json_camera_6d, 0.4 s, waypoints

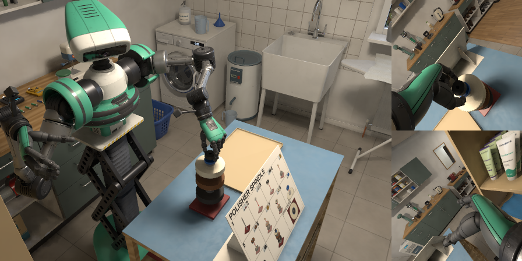R -350 60 884, 95 26 15, -4 61 -79, 96, tips 15 -12 123, 21 106 124, 4 106 125, -13 107 122, -28 104 102. L 55 88 1258, 1 81 58, -57 -47 67, 31, tips 16 -15 124, 16 -79 126, 6 -44 67, -10 -42 59, -22 -40 54. Base. Camera 1076, -2 -81 -58
{"right": {"position": [-0.350, 0.060, 0.884], "rotation": [0.299, -0.750, -0.590, -0.043, 0.608, -0.793], "gripper": 0.096, "thumb": [0.015, -0.012, 0.123], "index": [0.021, 0.106, 0.124], "middle": [0.004, 0.106, 0.125], "ring": [-0.013, 0.107, 0.122], "little": [-0.028, 0.104, 0.102]}, "left": {"position": [0.055, 0.088, 1.258], "rotation": [-0.820, 0.337, -0.462, -0.572, -0.474, 0.669], "gripper": 0.031, "thumb": [0.016, -0.015, 0.124], "index": [0.016, -0.079, 0.126], "middle": [0.006, -0.044, 0.067], "ring": [-0.010, -0.042, 0.059], "little": [-0.022, -0.040, 0.054]}, "base": [0.000, 0.000, 0.000]}

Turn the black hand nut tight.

{"right": {"position": [-0.350, 0.061, 0.884], "rotation": [0.299, -0.749, -0.591, -0.043, 0.608, -0.793], "gripper": 0.096, "thumb": [0.015, -0.012, 0.123], "index": [0.021, 0.106, 0.124], "middle": [0.004, 0.106, 0.125], "ring": [-0.013, 0.107, 0.122], "little": [-0.028, 0.104, 0.102]}, "left": {"position": [0.056, 0.088, 1.257], "rotation": [0.016, 0.579, -0.815, -1.000, 0.022, -0.004], "gripper": 0.031, "thumb": [0.015, -0.015, 0.124], "index": [0.015, -0.079, 0.126], "middle": [0.006, -0.043, 0.074], "ring": [-0.010, -0.040, 0.064], "little": [-0.022, -0.040, 0.058]}, "base": [0.000, 0.000, 0.000]}
